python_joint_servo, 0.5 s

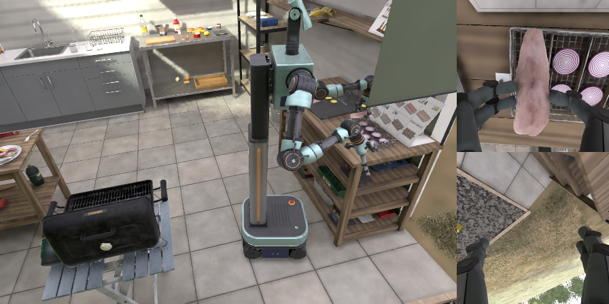R joints -19 33 136 19 -78 -32, 429 -299 961, 57 0 -82, 46 83 32, 126, tips 0 -75 146, 12 74 147, -12 74 147. L joints 35 6 67 2 -102 102, 591 293 888, -1 4 -100, 26 -97 -4, 40, tips 0 29 130, 12 -28 130, -12 -29 130. Torso joints 784. Base. Camera -174 -1454 1870, -7 81 -58, 100 4 -6
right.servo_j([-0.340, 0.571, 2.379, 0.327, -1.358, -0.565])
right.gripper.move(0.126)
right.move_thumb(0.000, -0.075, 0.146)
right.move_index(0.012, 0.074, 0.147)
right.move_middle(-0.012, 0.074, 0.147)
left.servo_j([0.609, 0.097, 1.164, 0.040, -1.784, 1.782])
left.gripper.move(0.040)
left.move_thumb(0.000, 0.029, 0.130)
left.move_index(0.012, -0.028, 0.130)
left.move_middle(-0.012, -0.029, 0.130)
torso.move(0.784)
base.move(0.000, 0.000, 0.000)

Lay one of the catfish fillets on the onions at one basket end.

right.servo_j([-0.340, 0.570, 2.380, 0.327, -1.359, -0.565])
left.servo_j([0.654, -0.028, 0.931, -0.350, -1.669, 1.847])
left.gripper.move(0.025)
left.move_thumb(0.000, 0.024, 0.128)
left.move_index(0.012, -0.024, 0.129)
left.move_middle(-0.012, -0.025, 0.129)
